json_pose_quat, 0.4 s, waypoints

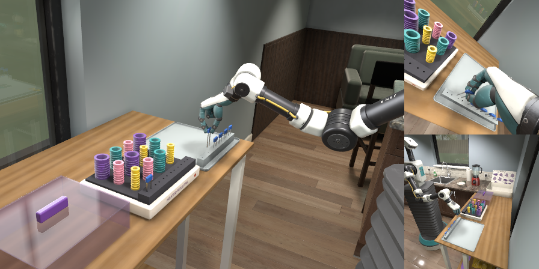R 564 -479 124, 1 0 -100, 94 -35 1, 3, tips 15 37 124, 25 55 125, 6 56 125, -9 40 58, -21 40 53. Base. Camera 492 659 601, 8 -91 -40, -99 -12 7
{"arm": {"position": [0.564, -0.479, 0.124], "rotation": [0.003, 0.820, 0.572, 0.002], "gripper": 0.003, "thumb": [0.015, 0.037, 0.124], "index": [0.025, 0.055, 0.125], "middle": [0.006, 0.056, 0.125], "ring": [-0.009, 0.040, 0.058], "little": [-0.021, 0.040, 0.053]}, "base": [0.000, 0.000, 0.000]}

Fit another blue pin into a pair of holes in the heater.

{"arm": {"position": [0.601, -0.387, 0.141], "rotation": [-0.002, 0.817, 0.576, -0.001], "gripper": 0.000, "thumb": [0.017, 0.051, 0.120], "index": [0.022, 0.047, 0.123], "middle": [0.005, 0.050, 0.123], "ring": [-0.010, 0.042, 0.056], "little": [-0.021, 0.041, 0.051]}}
